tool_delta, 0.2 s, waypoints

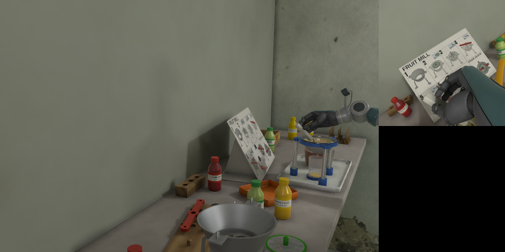R 461 310 1486, -84 44 -30, -37 -7 93, 12, tips 17 32 124, 22 58 124, 3 60 126, -11 43 109, -26 53 108. Base. Camera 540, 0 20 98, 100 1 0

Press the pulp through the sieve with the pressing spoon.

R510500520500501501488t501529488i499493498m501484491r501496501l500503499 B500500499
